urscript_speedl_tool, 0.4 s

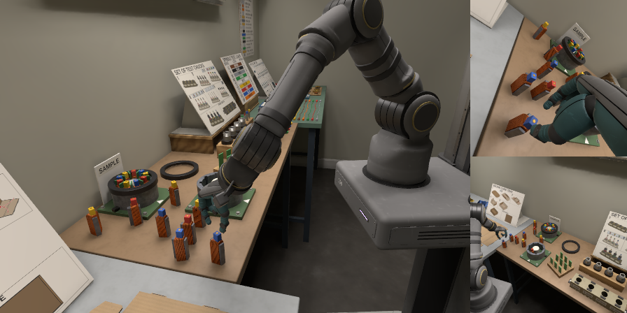R -58 353 499, 0 100 1, -72 0 70, 17, tips 12 18 104, 13 60 105, 6 37 62. Base. Camera 1274, -2 38 92, 100 5 0

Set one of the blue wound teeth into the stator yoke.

speedl(in_tool([-0.002, -0.003, 0.027, 0.01, 0.02, 0.02]), a=5)
rq_move(222)
set_thumb([0.000, 0.013, 0.000])
set_index([-0.003, -0.013, 0.000])
set_middle([0.000, 0.000, 0.000])
set_base([0.000, 0.000, 0.000])
